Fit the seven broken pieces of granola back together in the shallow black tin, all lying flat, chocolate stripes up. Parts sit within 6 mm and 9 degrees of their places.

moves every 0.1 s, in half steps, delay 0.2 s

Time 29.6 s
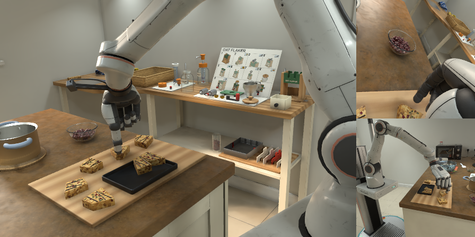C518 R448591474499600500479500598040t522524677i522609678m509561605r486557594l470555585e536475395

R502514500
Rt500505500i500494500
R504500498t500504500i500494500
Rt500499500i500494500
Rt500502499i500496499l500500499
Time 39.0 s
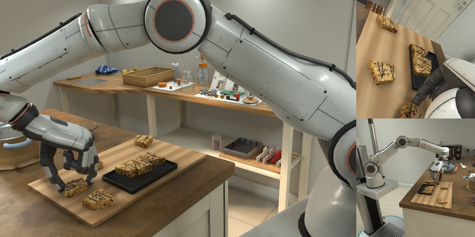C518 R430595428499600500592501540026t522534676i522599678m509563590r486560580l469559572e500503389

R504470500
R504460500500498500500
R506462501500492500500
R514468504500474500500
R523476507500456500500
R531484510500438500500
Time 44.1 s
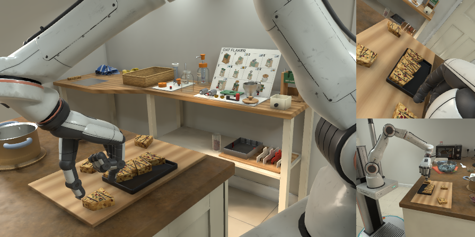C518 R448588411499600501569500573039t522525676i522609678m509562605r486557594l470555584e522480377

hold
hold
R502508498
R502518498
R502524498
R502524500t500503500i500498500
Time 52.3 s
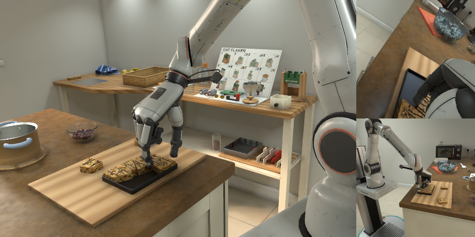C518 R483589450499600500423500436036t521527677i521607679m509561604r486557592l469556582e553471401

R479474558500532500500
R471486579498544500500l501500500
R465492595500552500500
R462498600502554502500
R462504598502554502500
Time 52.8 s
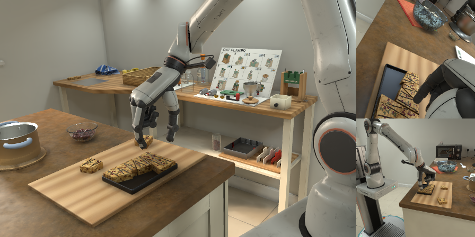C518 R477582464500600499409500459038t521526677i521608679m509562605r486557593l470555584e552473405

R462512600504556500500
R465518597504554500500
R471524577504542502500
R479526556506530503500
R489518529506518503500
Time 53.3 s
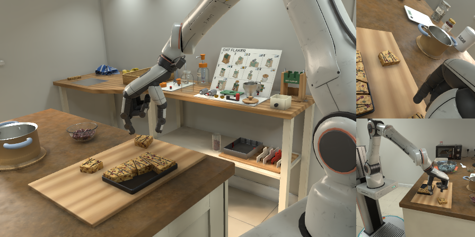C518 R467585491500600498400501507038t521526677i521608679m509562605r486557593l470556584e547479414

hold
hold
hold
hold
hold
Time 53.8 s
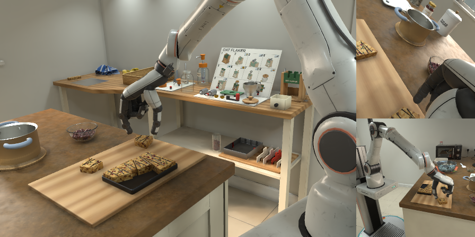C518 R465588496499600500402499518038t521526677i521608679m509562605r486557593l470556584e546480415

hold
R500498500
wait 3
R502508498
R504516498
R504524498
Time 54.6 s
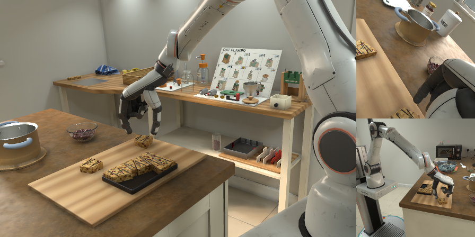C518 R464588496499600500402499518038t521526677i521608679m509562605r486557593l470556584e546480416

R502524498t500504500i500495500
R502524498t500506500i500493500
R502516498t500506500i500493500
Rt500505500i500493500
R502500498t500505500i500493500
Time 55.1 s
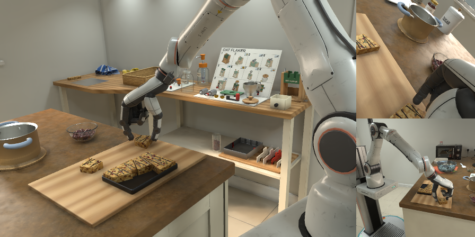C518 R464595496499600500402499518031t521530677i521603679m509562605r486557593l470556584e545481418

Rt500503499i500495498
Rt501507499i501492498m500500496r500501496l500501497
Rt501507498i501491498r500500496l501501496
Rt501508499m500500495r500500496
Rm500500495r500500496l501501497
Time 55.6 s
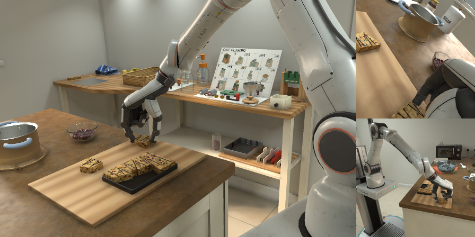C518 R465595496499600500402499518028t521532677i521600678m509562603r486558591l470556582e545481418

Rr500501496l501501497
Rm500500496r500501496l500501497
Rm500500496r500501496l500501497
R502496500
R502484500m500500496r500501496l500501497
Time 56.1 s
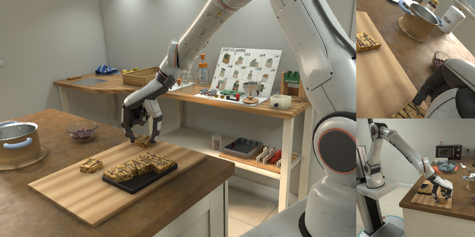C518 R465595496499600500402499518028t521532677i521599678m509562596r486558585l470558577e545481418

R502472498
R501460494500502500500m500501497r500501497l500501497
R501458488500510500500
R502464466500528498500m500501498r499502499
R502474446500544498500
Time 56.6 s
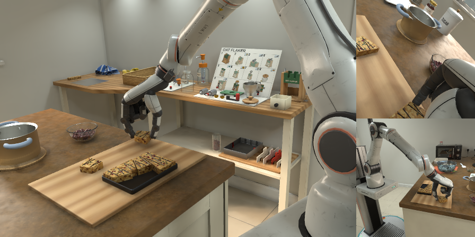C518 R464589496499600500402499520028t521532677i521599678m509563590r486559580l469560573e547479414

R501484444500546500500
R502492450502542500500
R501496458500536498500
R500498462500530498500
R502498468500526498500
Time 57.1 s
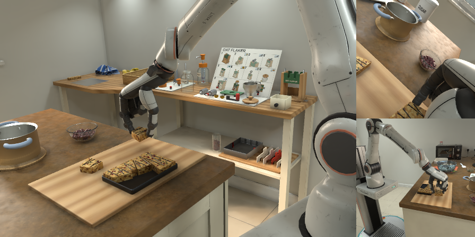C518 R465585483499600500416499554029t521532677i521599678m509564589r486561580l469560572e552470397

R501498470500524498500
R501498472500524500500
R501498472500524500500
R501498472500524500500
R501498470500524498500
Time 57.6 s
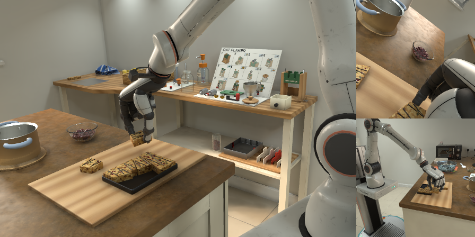C518 R465585475499600500432499573029t521532677i521599678m509564589r485561580l469560572e554468390

R502498468500526498500
R502500468500528498500
R502498462500536500500
R501498454500542500500
R502498448500544498500
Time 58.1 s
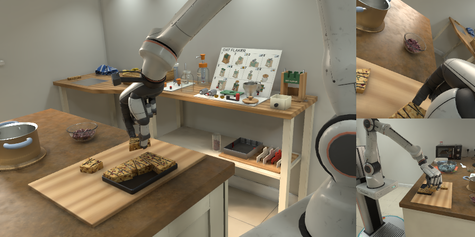C518 R465585467499600500452499588029t521532677i521599678m509564589r485561580l469560572e555467385

R501500438500554498500
R501500422500570500500
R501504407498580498500
R502508400496586498500
R501512405496580498500
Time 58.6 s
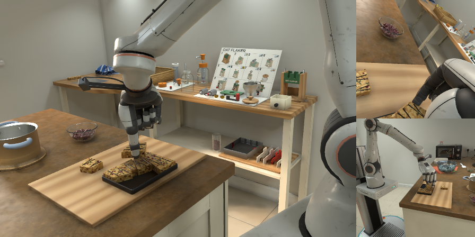C518 R465584449498600502503498600029t521532677i521599678m509564589r485561580l469560572e550468381

R501514426496562498500
R502514450496542498500
R503508476494520497500
hold
hold
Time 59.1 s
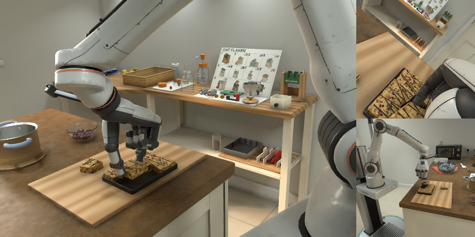C518 R464587430498600503557499582029t521532677i521599678m509564589r485561580l469560572e538472380

hold
hold
R502504498
R500508498
R500512498
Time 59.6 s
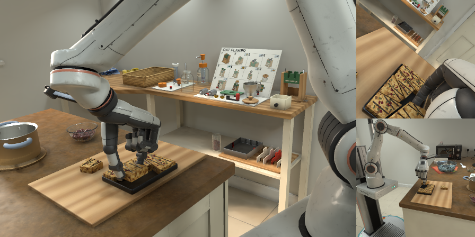C518 R464588430499600500558500582029t521532677i521599678m509564589r485561580l469560572e537472381

R500516500
R502518500
R502516500t500506499i501494499
R504512500t500502500i500498500
R502508500t500499500i500500499
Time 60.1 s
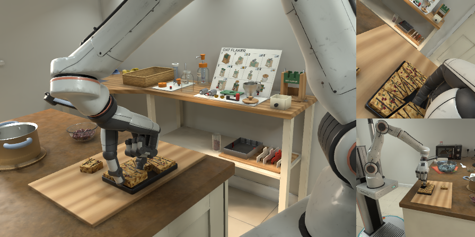C518 R464592429499600500558500582029t521532677i521599678m509564589r485561580l469560572e535473381

R502504500t500498500i500501500
Rt500498500i500502500
Rt500497500i500502500
Rt500496500i500503500
Rt500498500i500503500m500499503r500499502l500499502
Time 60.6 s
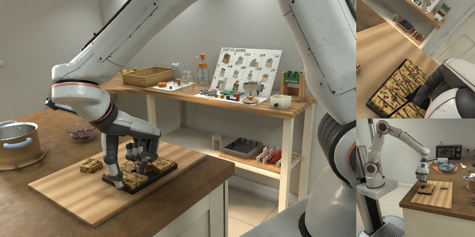C518 R464594429499600500558500582032t521529677i521602678m509564589r485561580l469560572e534473381

R502496500m500499508r500498506l500500504
R502484500t500501500m500497510r500499505l501498504
R502470500m500499510r500498509l501497507
R500460502m499500508l501498505
R493460507r500499506l500501504
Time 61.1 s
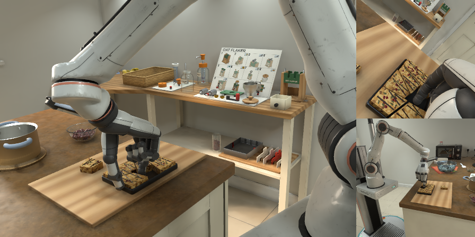C518 R464592429499600500558500582035t521527677i521605678m509561598r486559585l469558577e536473381

R471466523500496500500r500500503l501500502
R451476543500494500500m500500501r500500502l501500502
R431488560500492500500
R417496569500490500500l500499502
R413506572500490500500m500501501
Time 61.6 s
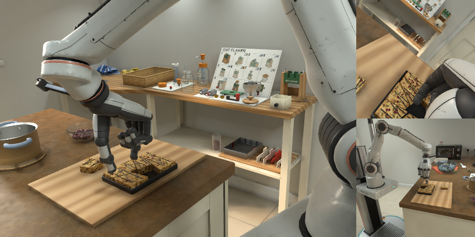C518 R456583436499600500555500583035t521528677i521606678m509561604r486557593l470557583e531475384

R415514571502490502500
R431522560502490504500
R451524541502492504500l501500500
R475514521
hold
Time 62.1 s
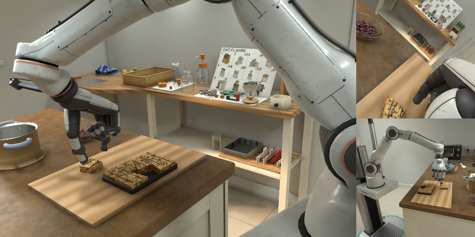C518 R434587453501600499548500588035t521528677i521606678m509562605r486557594l469556584e514488392

hold
hold
R502508498
R502516498
R502524498
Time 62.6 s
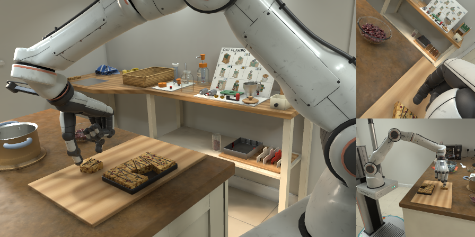C518 R432588455499600500547500588035t521528677i521606678m509562605r486557594l470556584e514489392

R502524498t500504500i500496500
R504522498t500506500i500494500
R504514500t500506500i500494500
R502506500t500505500i500494500
Rt500505500i500494500
